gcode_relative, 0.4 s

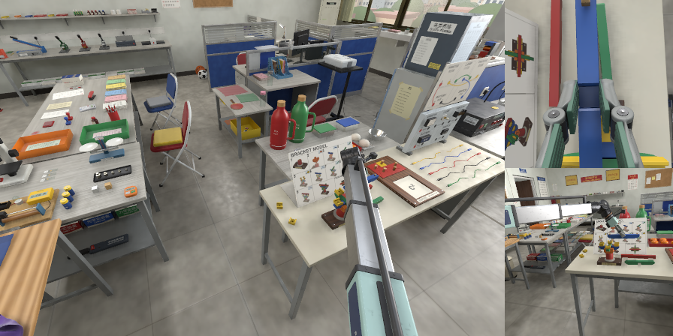R 974 63 203, 45 -37 -81, -64 -77 0, 19. Base. Camera 33 206 926, 71 32 -63, 42 -91 0

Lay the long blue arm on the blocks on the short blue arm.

G91 G1 X-58.9 Y28.9 Z-6.3 A0.0 B-0.2 C-0.6 S0.2
